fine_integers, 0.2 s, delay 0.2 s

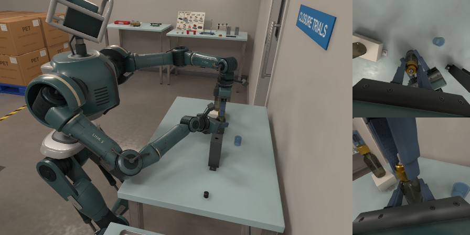R 572 175 903, 57 77 -30, 80 -59 0, 39. L 567 168 962, 0 0 -100, 13 -99 0, 29. Base. Camera 607 -837 1456, -21 86 -47, 97 25 2
57236,17506,90322,-19428,-9754,-14241,3946,56701,16818,96197,31337,2024,-79,2901,0,0,0

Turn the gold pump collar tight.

57221,17452,90295,-19399,-9769,-14198,3133,56803,16838,96146,31365,1335,-98,2096,-19,-9,-1
